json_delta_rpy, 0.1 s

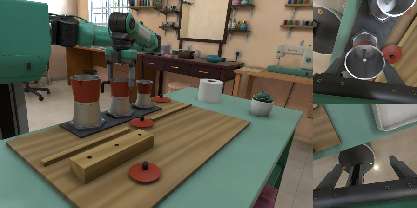R 381 -197 267, 1 0 -100, 0 -100 0, 110. L 405 316 152, -1 0 -100, 92 38 -1, 81. Base. Camera 1099 -144 337, -69 65 -31, 67 74 6

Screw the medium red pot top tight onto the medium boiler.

{"left": {"rotation": {"roll": 0.0, "pitch": 0.0, "yaw": -11.2}, "grip": 0.66}}
